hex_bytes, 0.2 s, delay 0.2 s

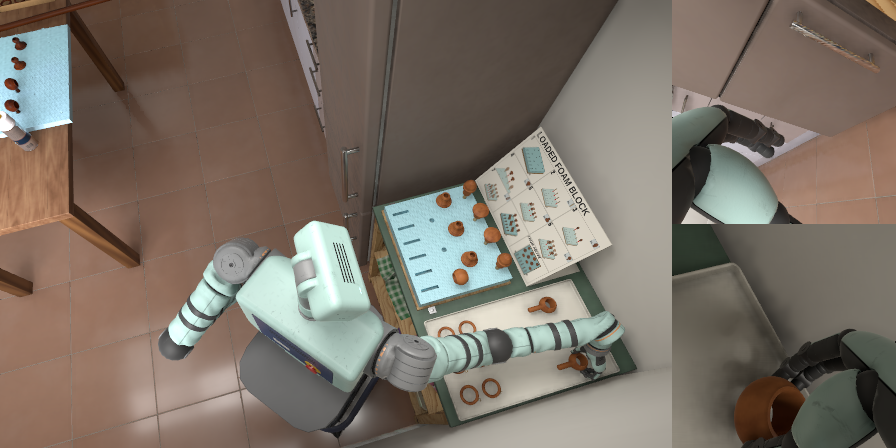R 678 1345 163, -21 97 12, 43 20 -88, 44, tips 13 11 105, 20 68 105, 5 69 105. L -362 1523 503, -14 94 31, -62 16 -77, 81, tips 13 10 103, 18 -89 104, 3 -90 105. Base. Camera 2216, -3 91 42, 100 3 0

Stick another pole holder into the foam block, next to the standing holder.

7FC8038027EA7FC804A0C800800800800800800800800800800800800800800800000800800800800800800800800800800800800
